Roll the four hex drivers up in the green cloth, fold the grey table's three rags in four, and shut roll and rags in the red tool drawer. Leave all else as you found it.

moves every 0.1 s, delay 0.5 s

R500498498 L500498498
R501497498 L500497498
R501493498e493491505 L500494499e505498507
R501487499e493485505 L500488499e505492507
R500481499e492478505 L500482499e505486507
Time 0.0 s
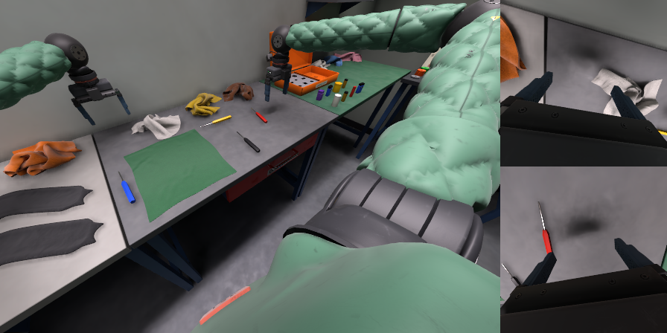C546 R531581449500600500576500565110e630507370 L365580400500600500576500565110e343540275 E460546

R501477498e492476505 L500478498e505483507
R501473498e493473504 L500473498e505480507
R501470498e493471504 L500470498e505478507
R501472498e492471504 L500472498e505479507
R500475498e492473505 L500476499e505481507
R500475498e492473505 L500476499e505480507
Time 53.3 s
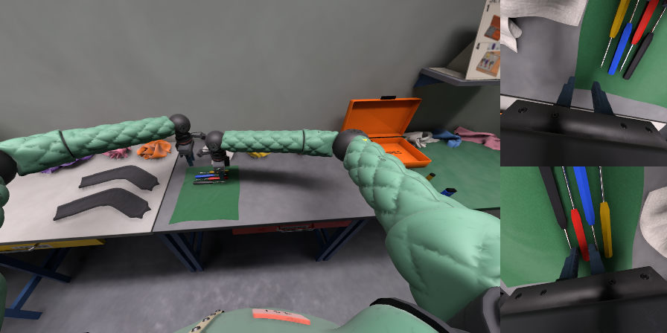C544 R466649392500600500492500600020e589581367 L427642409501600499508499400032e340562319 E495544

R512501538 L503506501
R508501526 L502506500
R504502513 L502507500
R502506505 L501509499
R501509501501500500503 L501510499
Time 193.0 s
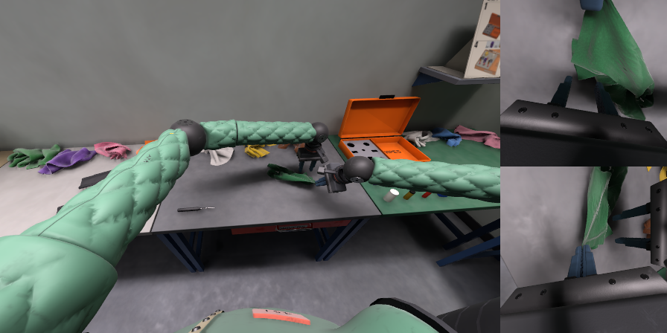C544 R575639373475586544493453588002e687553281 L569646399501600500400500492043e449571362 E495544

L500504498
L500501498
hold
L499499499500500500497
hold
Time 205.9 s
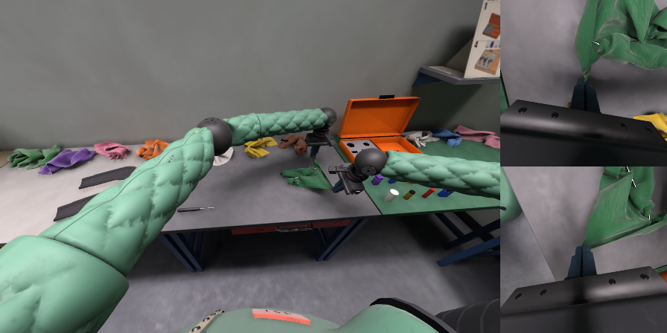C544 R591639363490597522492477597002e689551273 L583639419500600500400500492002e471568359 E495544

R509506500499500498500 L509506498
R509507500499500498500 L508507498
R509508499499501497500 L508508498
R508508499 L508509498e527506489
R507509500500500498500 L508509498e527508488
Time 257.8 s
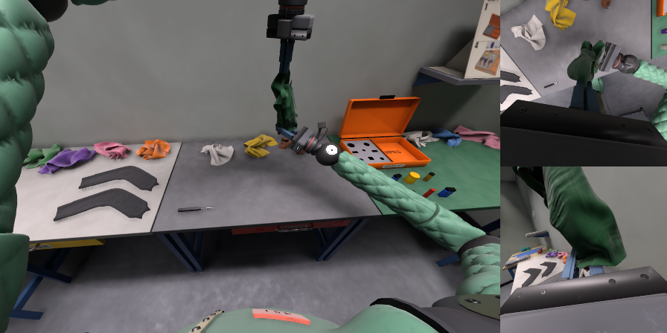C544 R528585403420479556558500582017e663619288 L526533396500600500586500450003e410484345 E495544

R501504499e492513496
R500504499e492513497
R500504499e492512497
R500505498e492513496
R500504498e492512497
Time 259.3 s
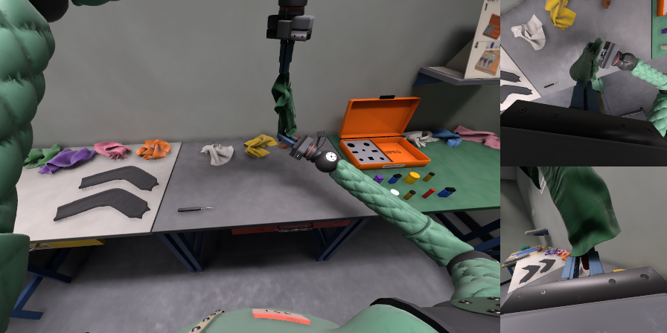C544 R531593403420479556558500582017e658629281 L526533396500600500586500450003e410484345 E495544

hold
hold
hold
hold
hold
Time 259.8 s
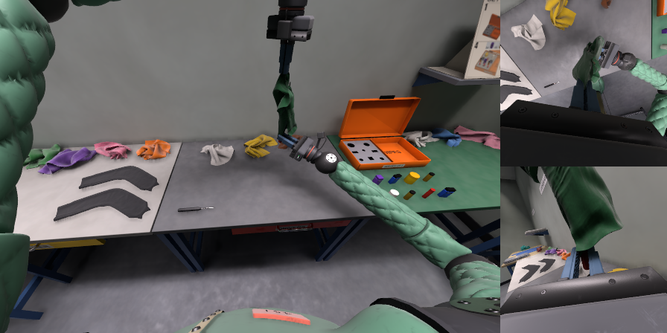C544 R531594403420479556558500582017e658631280 L526533396500600500586500450003e410484346 E495544

hold
hold
hold
hold
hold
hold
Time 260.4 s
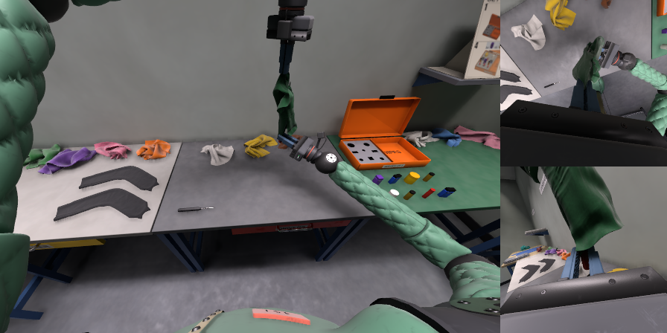C544 R531594403420479556558500582017e658631280 L526533396500600500586500450003e410484346 E495544

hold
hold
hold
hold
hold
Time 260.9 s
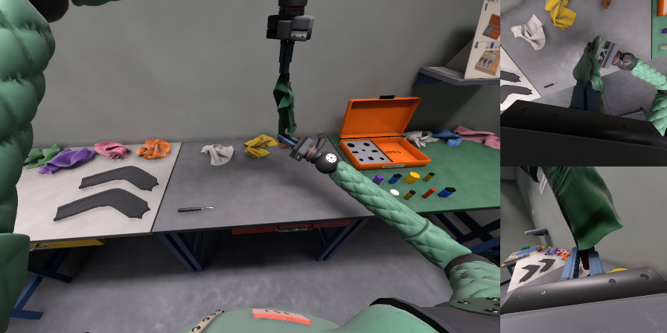C544 R531594403420479556558500582017e658631280 L526533396500600500586500450003e410484346 E495544

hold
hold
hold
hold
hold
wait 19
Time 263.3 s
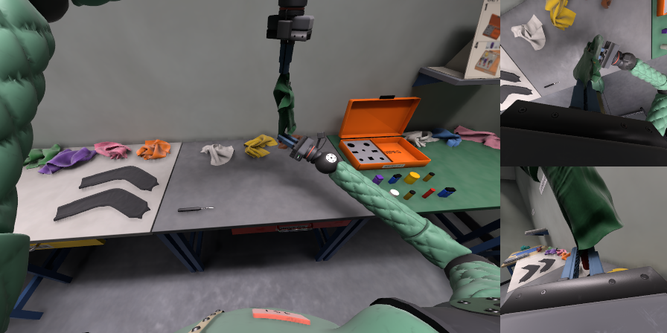C544 R531594403420479556558500582017e658631280 L526533396500600500586500450003e410484346 E495544

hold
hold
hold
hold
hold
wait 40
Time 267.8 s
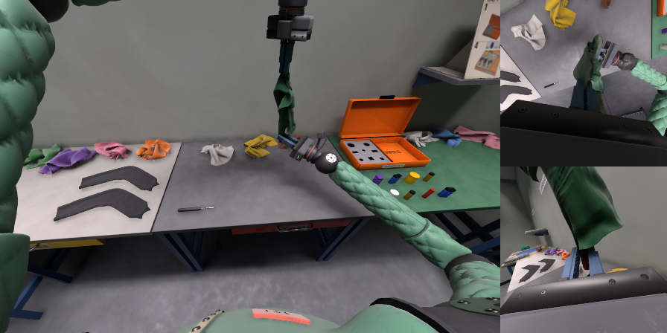C544 R531594403420479556558500582017e658631280 L526533396500600500586500450003e410484346 E495544

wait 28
L499496498
L498494498
L498492499
L498490499
L498489499
L498489498e506498501
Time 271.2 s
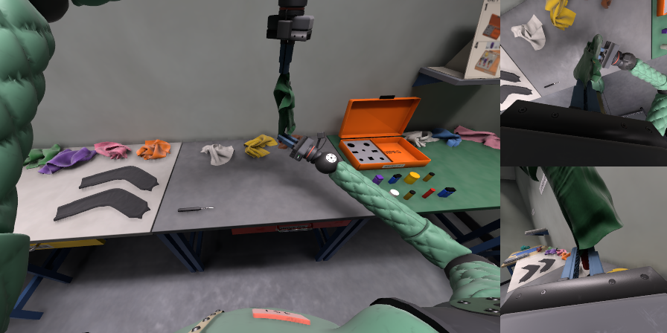C544 R531594403420479556558500582017e658631280 L526533396500600500586500450003e410484346 E495544

L498489498e505498500
L498489499
L497489499
L497490499
L497491499
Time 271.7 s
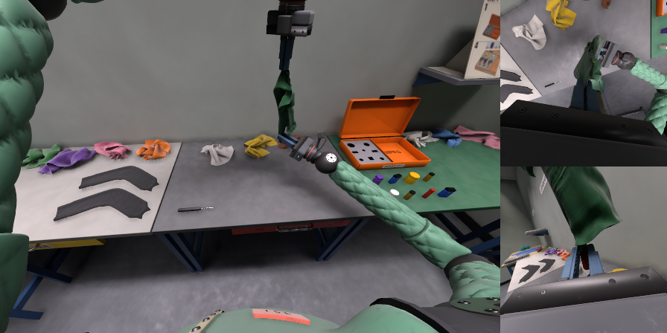C544 R531594403420479556558500582017e657631280 L526530396500600499586500450003e410483345 E495544

L498492499
hold
L499497498
hold
hold
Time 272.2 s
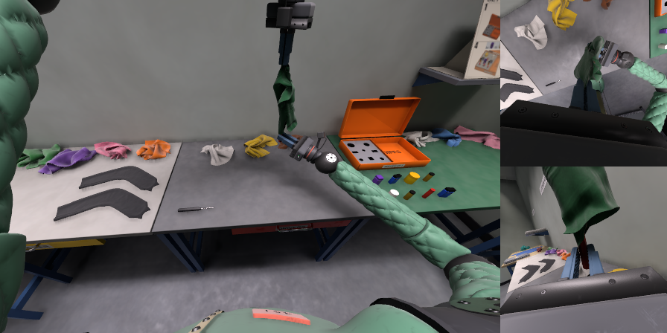C544 R531594403420479556558500582017e657631280 L525527396500600500587500450003e410481344 E495544

hold
hold
hold
hold
hold
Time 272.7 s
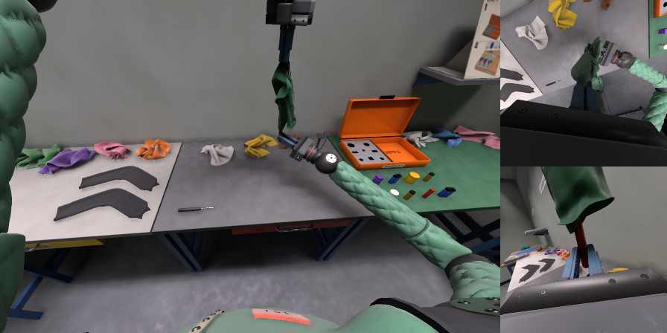C544 R531595403420479556558500582016e658631280 L525526396500600500587500450003e410481344 E495544

hold
hold
hold
R499499499500500500492
R499498499500500500492
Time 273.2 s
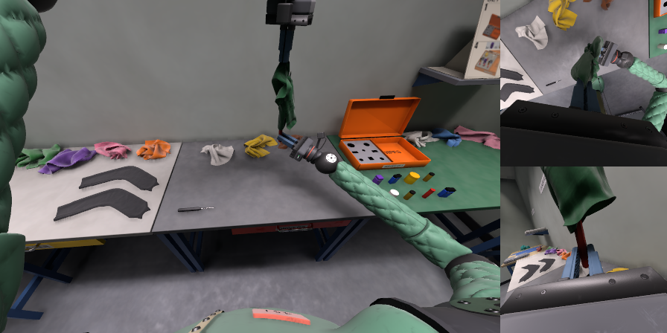C544 R531595403420479556558500582016e658630280 L525526396500600500586500450003e410481344 E495544

R499498499500500500492
hold
hold
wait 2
R499499498 L499496498
R499500498 L499494498
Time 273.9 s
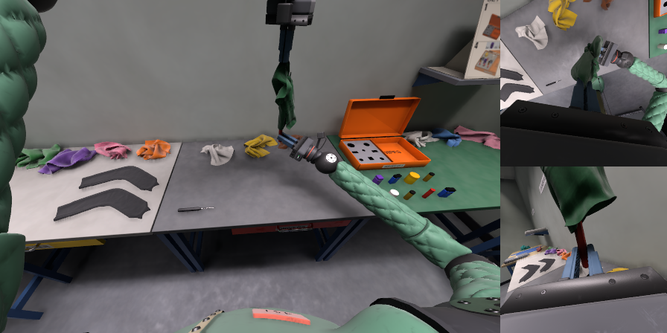C544 R531595403420479556558501582015e658631280 L525526396500600500587500450003e410481344 E495544

R499501499 L499490498
R499502499 L499486498
R498503499 L499483499
R499504499 L499481499e509496500
R499505499 L499480499e509495499
R499505498 L499480498e509496500
R499504498 L499480498e509499501
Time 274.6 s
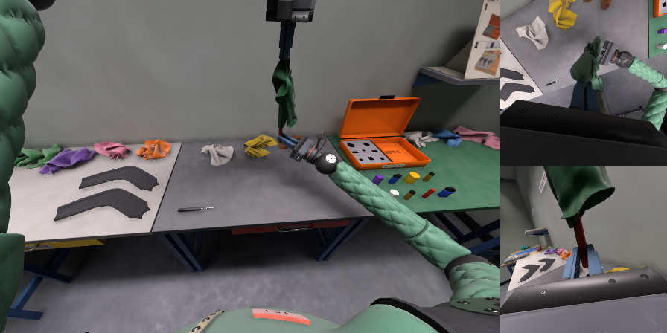C544 R531596403420479556558501582015e657632280 L525523396500600500586500450003e410480343 E495544

R499504499 L498479498e510498501
R499504499 L498480498e510497500
R499504499 L499481498e510497500
R499504499 L499482499e510498501
R499504499 L499484499e510499502
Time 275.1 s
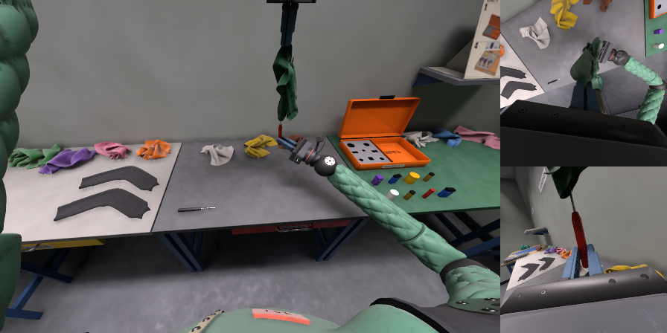C544 R531599403420479556558501582015e655635278 L525514396500600500587500450003e412476341 E495544

L499489499e508501502
R499500499 L499492498
R499499499
L498497498
hold
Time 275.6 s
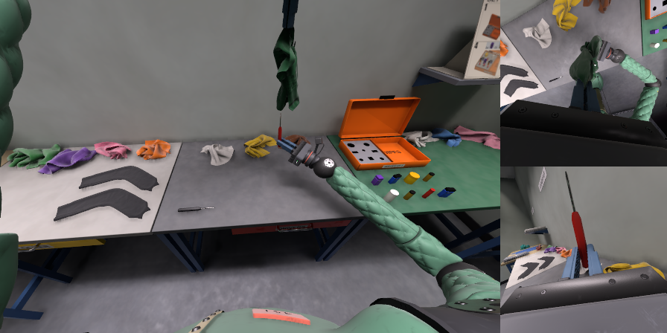C544 R531602403420479556558501582015e653638276 L525505396500600500586500450003e414473340 E495544

hold
hold
hold
hold
hold
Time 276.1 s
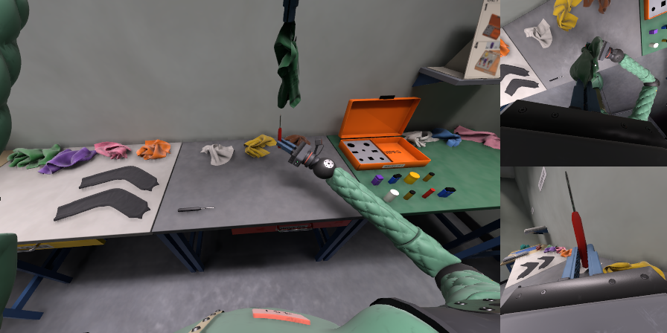C544 R531602403420479556558501582015e653638276 L525503396500600500586500450003e414472339 E495544

hold
hold
hold
hold
hold
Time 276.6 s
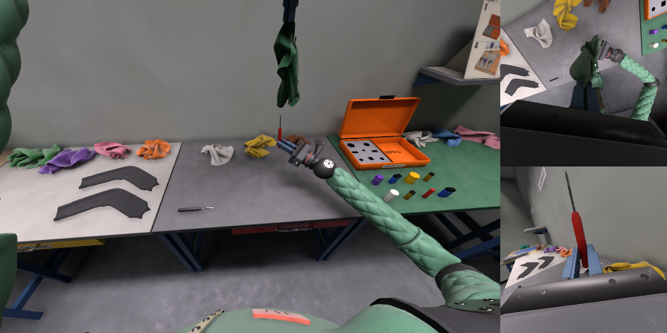C544 R531602403420479556558501582015e653638276 L525503396500600500586500450003e414472339 E495544

hold
hold
hold
hold
hold
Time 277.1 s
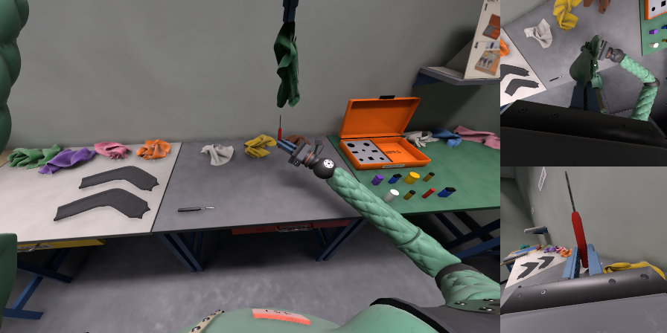C544 R531602403420479556558501582015e653638276 L525503396500600500586500450003e414472339 E495544

hold
Re492507500
Re487513498
Re483518496
Re481521496
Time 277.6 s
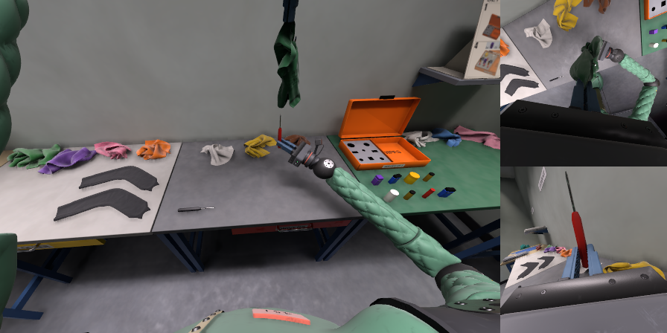C544 R531602403420479556558501582015e653638276 L525503396500600500586500450003e414472339 E495544

Re478522495 L499498499
Re475524494
Re472525494
R500499498500501499500e478520495
R503499497499501498500
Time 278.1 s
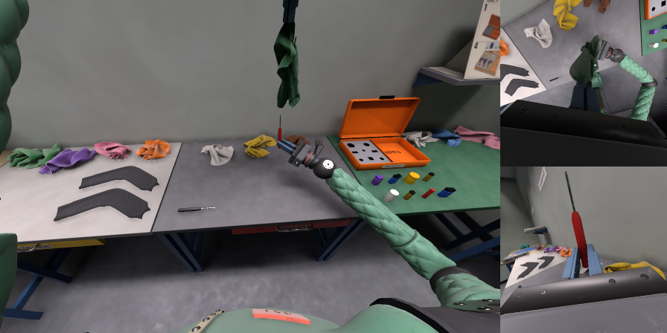C544 R531602403420479556557501582015e649643274 L525503396500600500587500450003e414472339 E495544

R510499496497501496500
R517500494495502494500
R524501492493503491500e551449501
R529503489492504489500e550446497
R530504488491504488500e543449493
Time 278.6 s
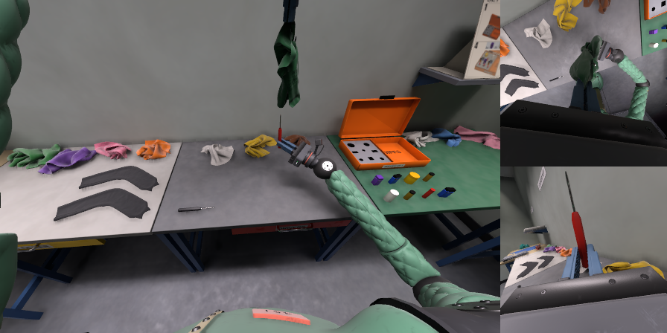C544 R532602403420481557558500581015e642650271 L525503397500600500587500450003e414472339 E495544

R530506488490504488500e535456491
R529505488490504488500
R529507488490504488500
R528506487490504488500
R528507487490504488500
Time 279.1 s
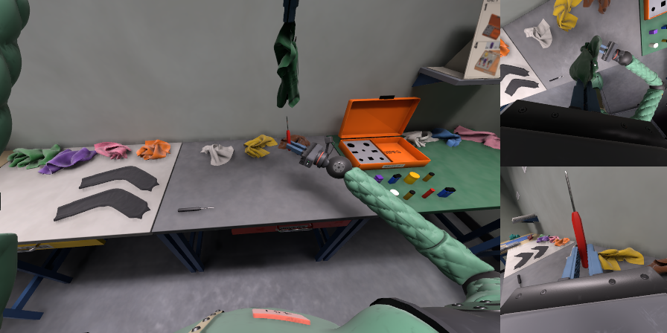C544 R544605399422500563563501578015e666625268 L525503397500600500586500450003e414472339 E495544

R526507486489504489500
R525508486489505490500
R525508486488505490500
R525509486488505490500
R525509485488506490500
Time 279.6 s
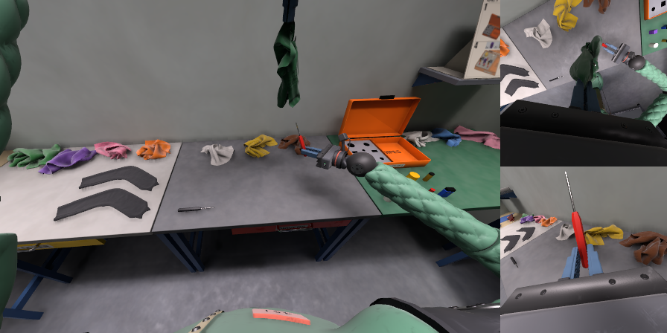C544 R560609393430527565568500573015e678608261 L525503397500600500587500450003e414472339 E495544

R524511485488506491500e510471496
R523511484488505491500e509471498
R524512484488505490500
R524513483488506490500
R523514483488506490500
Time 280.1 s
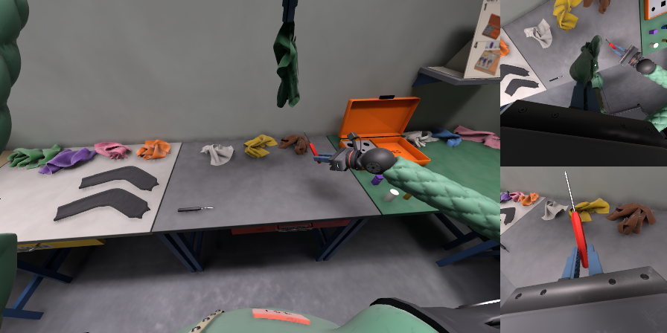C544 R573614387442552563575503566015e687589256 L525503397500600500587500450003e413472339 E495544

R523515482488505490500e504477502
R523516481488505490500e502486501
R522517481488506491500e500500499
R521517482489506491500e499505500
R521522481488506491500e500500503
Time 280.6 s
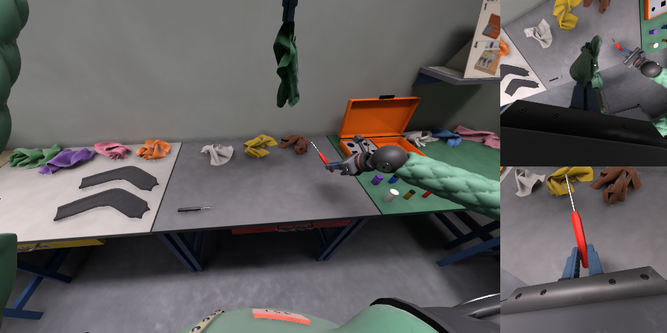C544 R585621379458573555581503558015e691572255 L525503397500600500587500450003e413472339 E495544

R520527480488506492500e499495507
R517531481488505493500
R514532483490505494500
R511529486492504495500
R508522489494503497500
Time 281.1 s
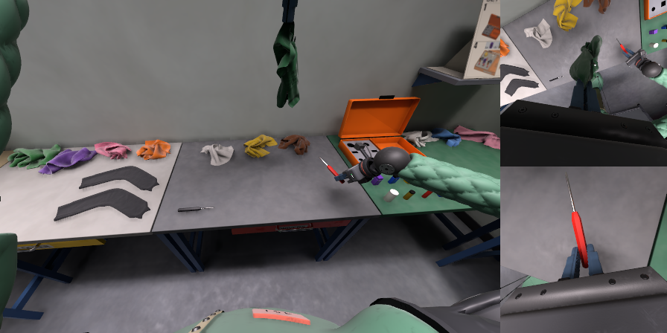C544 R596632371476588541587501549015e691569254 L525503397500600500587500450003e413472340 E495544

R504510493
R501503496499501499500
hold
R500498499500500500500
R500498498
